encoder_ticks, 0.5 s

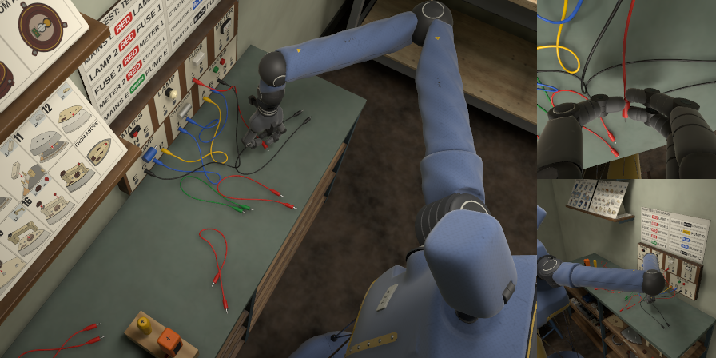R joints 111 72 -120 116 -77 1 -103, 619 -509 79, 3 1 -100, -57 -82 -3, 1, tips 0 -14 159, 15 8 160, -15 13 160. Torso joints 682. Base. Camera 354 367 1489, 12 -47 -87, -92 -37 7
3312,2865,685,3365,1175,2055,881,1,0,-14,159,15,8,160,-15,13,160,682,0,0,2048

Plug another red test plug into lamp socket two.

3337,2853,724,3390,1158,2069,1370,0,0,-3,153,15,-1,155,-15,3,155,684,0,0,2048
